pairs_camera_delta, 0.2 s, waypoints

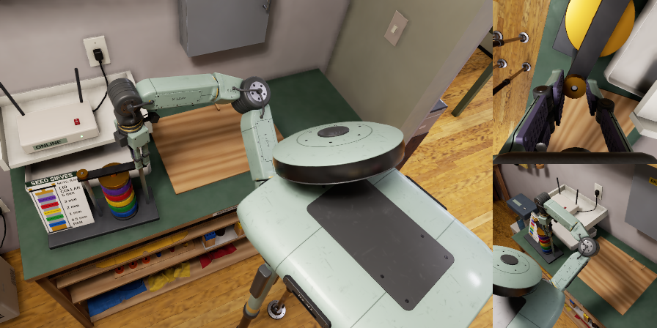R -320 -18 1081, -11 59 80, -70 -61 36, 27. Base. Camera 1975, 11 -59 -80

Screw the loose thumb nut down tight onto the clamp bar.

position x=+0 y=+1 z=-1 rotation rx=+0.0 ry=-0.3 rz=-0.3 grip=+11 | base forward=+0 left=+0 turn_left=+0.0
